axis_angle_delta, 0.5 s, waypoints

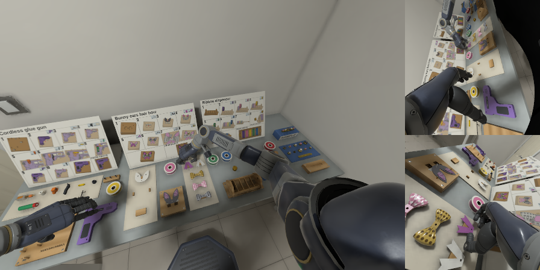R 528 -48 23, 0 2 -100, -1 100 2, 20, tips 17 22 107, 17 72 108, 6 44 74, -10 40 66, -21 39 59. L 310 353 179, 27 17 -95, -43 90 4, 96, tips 15 12 123, 21 -106 124, 4 -106 125, -13 -107 122, -28 -104 102. Base. Camera 111 -20 688, 66 -18 -73, -26 -96 0

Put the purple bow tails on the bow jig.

right position: 0.0 0.0 -1.4; rotation: -0.21 -0.82 -0.53 0.1; gripper: 1.2; thumb: 0.0 0.5 0.0; index: 0.0 -0.5 0.0; middle: 0.0 0.0 -0.1; ring: 0.0 0.0 0.0; little: 0.0 0.0 0.0
left position: -0.1 0.0 0.0; rotation: -0.26 -0.22 0.94 0.5
base: 0.1 0.0 0.0
